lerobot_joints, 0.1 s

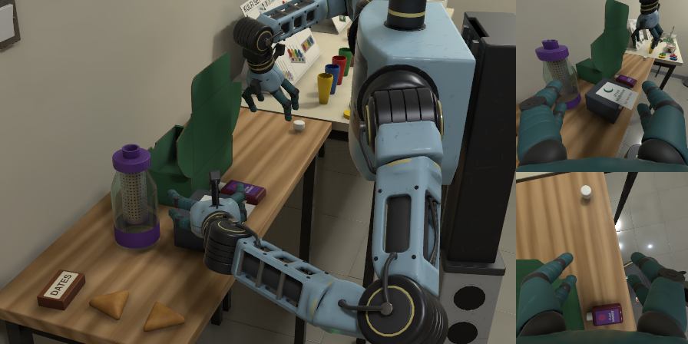R joints 93 89 -105 137 -105 107 75, 279 -390 167, -21 -38 -90, -89 46 1, 78, tips 19 -47 131, 19 47 131, -19 47 131, -19 -47 131. L joints -7 55 -24 125 -64 33 -167, 377 63 170, 28 -94 -21, -96 -28 0, 108, tips 19 62 131, 19 -62 131, -19 -62 131, -19 62 131. Torso joints 751. Base. Camera 219 1139 827, 5 -88 -48, -100 -7 2
{"right_j1.pos": 93.2, "right_j2.pos": 89.4, "right_j3.pos": -105.2, "right_j4.pos": 136.8, "right_j5.pos": -105.0, "right_j6.pos": 106.8, "right_j7.pos": 74.6, "right_grip.pos": 70, "right_thumb_x.pos": 18.7, "right_thumb_y.pos": -46.9, "right_thumb_z.pos": 131.1, "right_index_x.pos": 18.6, "right_index_y.pos": 47.1, "right_index_z.pos": 131.1, "right_middle_x.pos": -18.6, "right_middle_y.pos": 47.1, "right_middle_z.pos": 131.2, "right_ring_x.pos": -18.6, "right_ring_y.pos": -47.4, "right_ring_z.pos": 131.1, "left_j1.pos": -7.3, "left_j2.pos": 55.5, "left_j3.pos": -24.3, "left_j4.pos": 124.7, "left_j5.pos": -63.9, "left_j6.pos": 33.1, "left_j7.pos": -166.6, "left_grip.pos": 97, "left_thumb_x.pos": 18.8, "left_thumb_y.pos": 62.1, "left_thumb_z.pos": 130.9, "left_index_x.pos": 18.6, "left_index_y.pos": -62.3, "left_index_z.pos": 131.2, "left_middle_x.pos": -18.6, "left_middle_y.pos": -62.3, "left_middle_z.pos": 131.0, "left_ring_x.pos": -18.6, "left_ring_y.pos": 62.3, "left_ring_z.pos": 130.6, "t1.pos": 750.9, "forward.pos": 0.0, "left.pos": 0.0, "turn_left.pos": 0.0}

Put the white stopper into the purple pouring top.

{"right_j1.pos": 87.0, "right_j2.pos": 99.0, "right_j3.pos": -108.7, "right_j4.pos": 136.4, "right_j5.pos": -121.7, "right_j6.pos": 101.3, "right_j7.pos": 58.1, "right_grip.pos": 70, "right_thumb_x.pos": 19.0, "right_thumb_y.pos": -47.6, "right_thumb_z.pos": 131.4, "right_index_x.pos": 18.6, "right_index_y.pos": 46.9, "right_index_z.pos": 131.1, "right_middle_x.pos": -18.6, "right_middle_y.pos": 46.9, "right_middle_z.pos": 131.2, "right_ring_x.pos": -18.6, "right_ring_y.pos": -47.8, "right_ring_z.pos": 131.1, "left_j1.pos": -7.2, "left_j2.pos": 55.5, "left_j3.pos": -24.3, "left_j4.pos": 124.7, "left_j5.pos": -63.9, "left_j6.pos": 33.1, "left_j7.pos": -166.5, "left_grip.pos": 97, "left_thumb_x.pos": 18.8, "left_thumb_y.pos": 62.1, "left_thumb_z.pos": 130.9, "left_index_x.pos": 18.6, "left_index_y.pos": -62.4, "left_index_z.pos": 131.6, "left_middle_x.pos": -18.6, "left_middle_y.pos": -63.0, "left_middle_z.pos": 131.6, "left_ring_x.pos": -18.6, "left_ring_y.pos": 62.4, "left_ring_z.pos": 130.6, "t1.pos": 750.9, "forward.pos": -0.2, "left.pos": 0.1, "turn_left.pos": 0.0}
